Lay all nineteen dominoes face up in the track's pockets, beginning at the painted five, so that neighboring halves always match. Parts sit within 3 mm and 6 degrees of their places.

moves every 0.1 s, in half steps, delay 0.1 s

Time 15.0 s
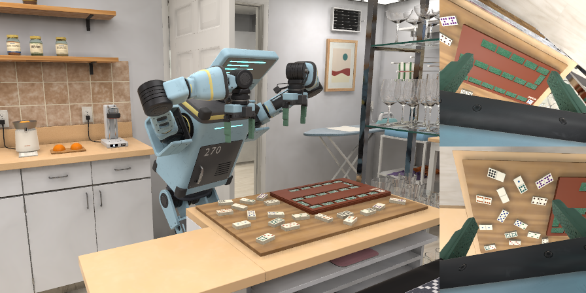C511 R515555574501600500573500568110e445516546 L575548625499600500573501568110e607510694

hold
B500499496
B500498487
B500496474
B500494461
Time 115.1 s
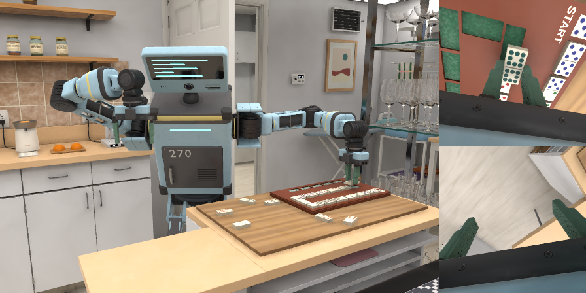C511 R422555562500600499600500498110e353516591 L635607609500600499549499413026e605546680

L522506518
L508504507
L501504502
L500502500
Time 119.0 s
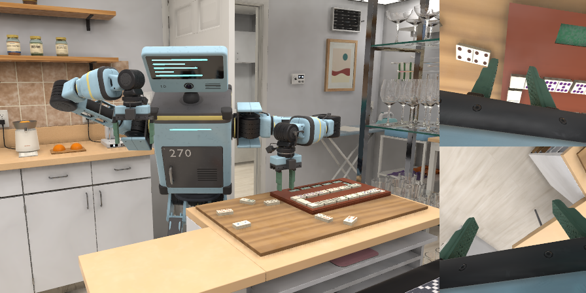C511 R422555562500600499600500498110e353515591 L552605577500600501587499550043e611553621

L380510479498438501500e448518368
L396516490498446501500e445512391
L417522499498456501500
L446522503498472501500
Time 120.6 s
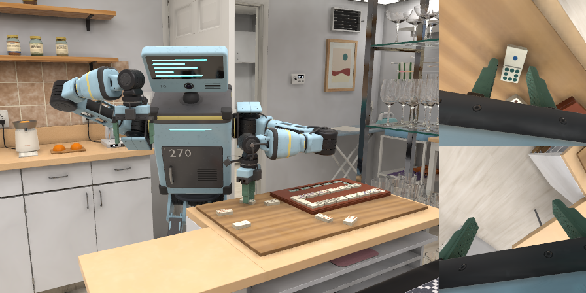C511 R422555562500600499600500498110e352515591 L523614574500600500550500586043e598561595

hold
hold
L500500500500500500472
hold
hold
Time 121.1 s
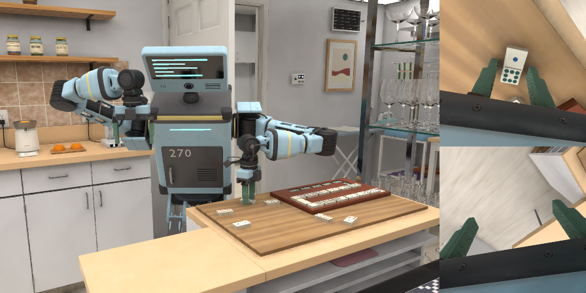C511 R422555562500600499600500498110e352515591 L523615574500600500550500586032e598561595

hold
hold
hold
L500482500
L503464501
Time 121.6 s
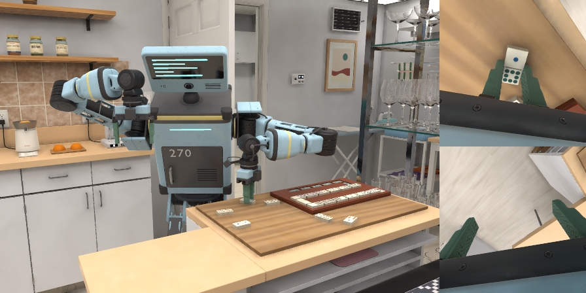C511 R422555562500600499600500498110e352515591 L523613574500600500550500586026e598560595

L516458500500502500500
L533464497500504500500
L567474501500508500500
L600482505500512500500
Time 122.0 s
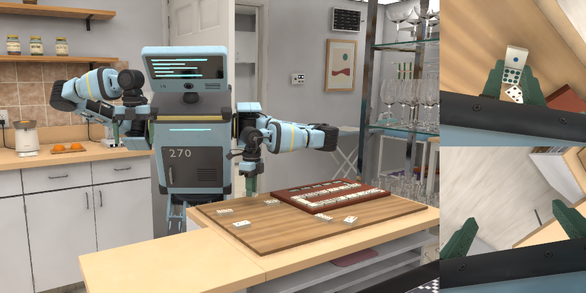C511 R422555562500600499600500498110e352515591 L529606573500600500553500585026e603556603

L618490518500516500500
L625496530502516499500
L626500543501516497500
L626500555501516497500e519472662
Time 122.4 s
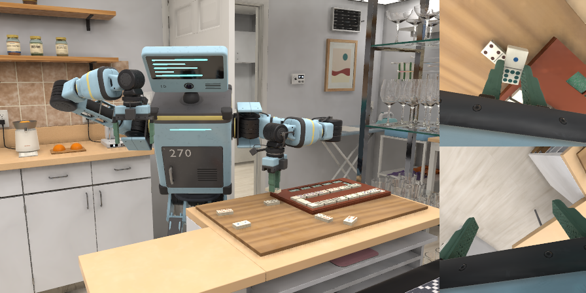C511 R422555562500600499600500498110e352516591 L555604578500600500562500579026e613551634

L615500568500516500500e498474662
L604500577500514500500e482480655
L593500583502516499500e470484641
L585500580502516499500e460484624
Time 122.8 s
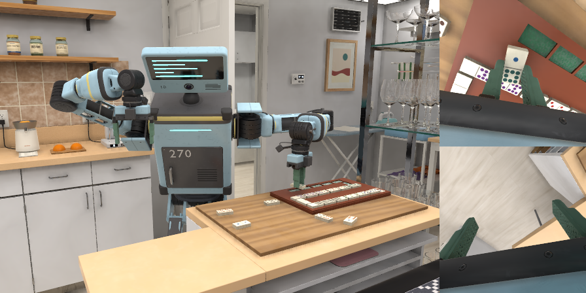C511 R422555562500600499600500498110e352515591 L579604593500600500570500571026e610546668

L591500568502516499500e459488602
L603500556500516500500e460492580
L610500548500516500500e467496560
L612502547499516498500e474498543
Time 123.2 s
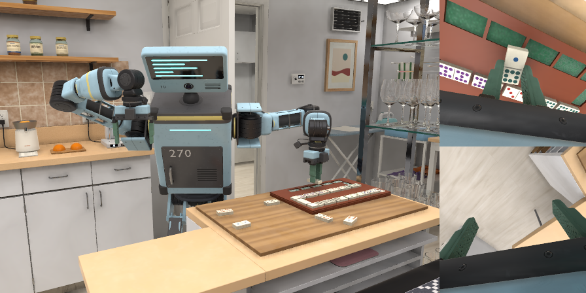C511 R422555562500600499600500498110e352516591 L600604608500600500578500562026e602544686

L610504548501516497500e479498532
L607506547502516499500e488500519
L593510539502514499500e494504510
L575512531499510498500
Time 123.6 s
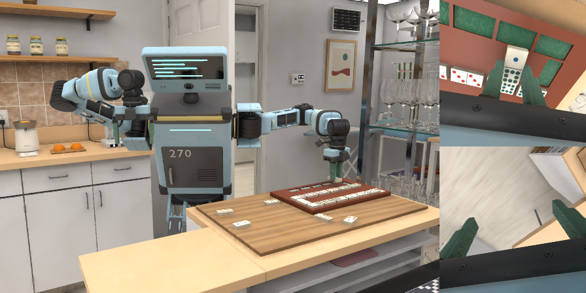C511 R422555562500600499600500498110e352516591 L624605618500600500585500553026e598545691

L548510519499506498500
L527508510502504499500
L511506503
hold
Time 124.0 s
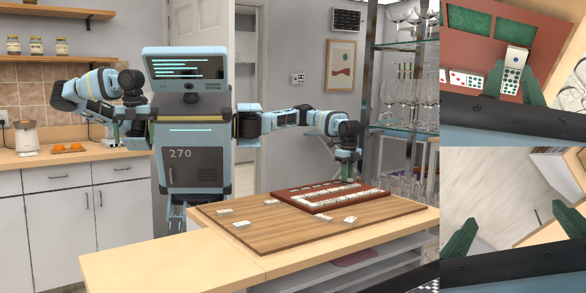C511 R422555562500600499600500498110e352516591 L633607622501600500587499549026e599545691

hold
hold
L506504499
L510510497
L508510498
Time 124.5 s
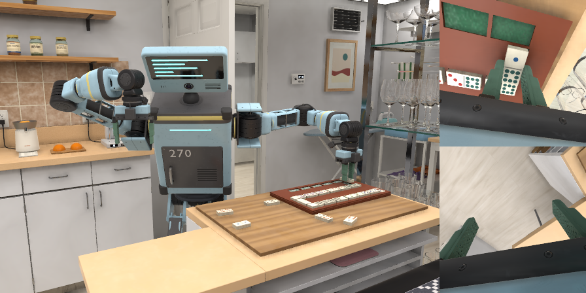C511 R422555562500600499600500498110e353516591 L634608622501600500587499549026e599545690

L503508498
L500508500
L500510500
L500508500
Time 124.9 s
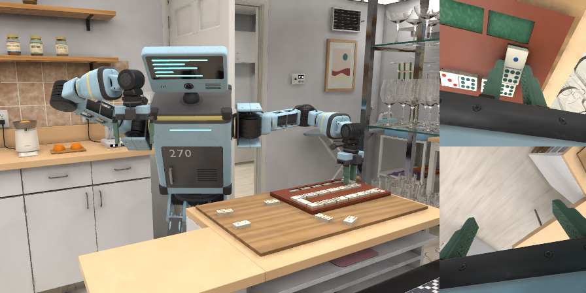C511 R422555562500600499600500498110e353516591 L635610622501600500587499549026e600545690

L500506500500500500510
hold
hold
hold
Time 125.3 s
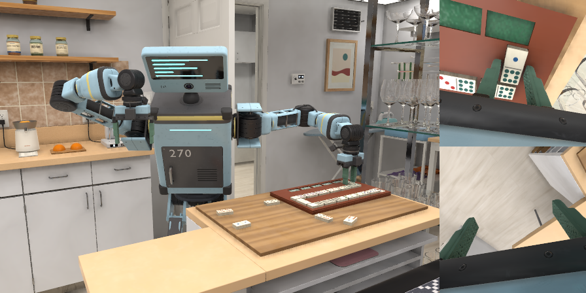C511 R422555562500600499600500498110e353516591 L635611622501600500587499549036e600545689

hold
hold
L500486500
L497474499500502500507
L488472491500504500500e500500500
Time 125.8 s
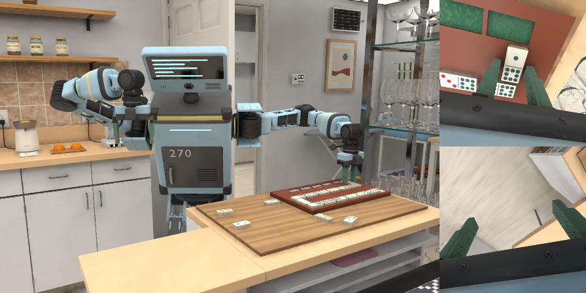C511 R422555562500600499600500498110e353516591 L635609621501600500587499548042e599545690

L473476476500510500500e505502493
L448482454500520500500e512502481
L424488435500528500500e519500469
L411494424500532500500e525502456
